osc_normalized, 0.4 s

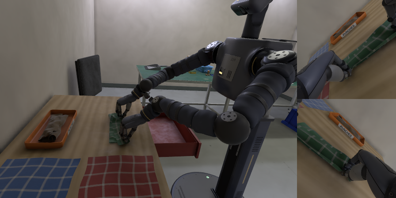R 606 -131 818, 14 2 -99, 98 13 14, 0, tips 15 39 126, 21 51 126, 5 49 127, -13 47 122, -27 49 109. L 590 77 819, 14 -1 -99, -99 8 -14, 0, tips 15 -40 125, 21 -48 125, 4 -50 127, -12 -47 122, -27 -49 110. Base. Camera 650 769 1279, -19 -91 -36, -98 17 9

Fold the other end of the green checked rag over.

[0.004, -0.003, 0.061, 0.000, 0.000, 0.000, 1.00, 0.000, 0.000, 0.000, 0.000, 0.000, 0.000, 0.000, 0.000, 0.000, 0.000, 0.000, 0.000, 0.000, 0.000, 0.000, -0.008, 0.003, 0.046, 0.000, 0.000, 0.000, 0.76, -0.007, 0.205, 0.042, 0.012, -0.174, 0.035, -0.003, -0.158, 0.019, -0.006, -0.120, 0.006, -0.020, -0.138, 0.006, 0.000, 0.000, 0.000]
